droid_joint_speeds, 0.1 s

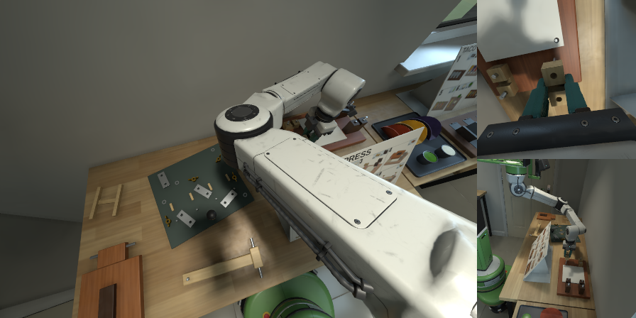R joints -26 69 97 89 -69 -83 -156, 763 -192 103, 0 1 -100, -100 0 0, 29. Torso joints 578. Base. Head -17 63. Camera 503 176 619, 43 -13 -89, -29 -96 0

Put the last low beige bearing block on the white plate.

[0.00, -0.03, 0.01, -0.03, 0.02, 0.02, 0.02, 0.79, 0.000, 0.000, 0.000, 0.00, 0.00, 0.00]
